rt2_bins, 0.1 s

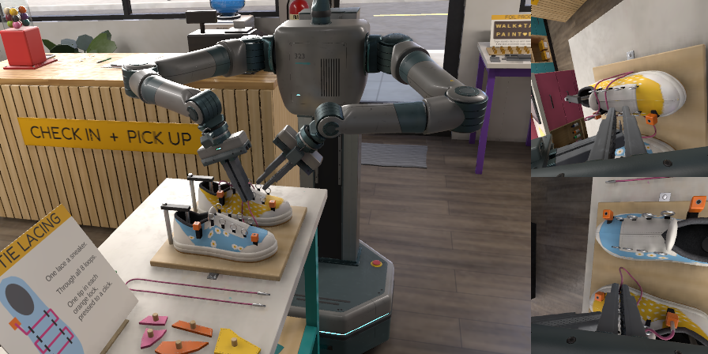R 636 -99 944, 0 36 -93, -2 -93 -36, 5. L 576 -69 957, 0 -70 -72, -1 72 -70, 12. Base. Camera 1765 306 1574, -86 -27 -43, -27 96 -6

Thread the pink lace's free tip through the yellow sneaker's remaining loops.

0 128 128 128 128 128 128 255 128 128 128 128 128 128 231 128 128 128
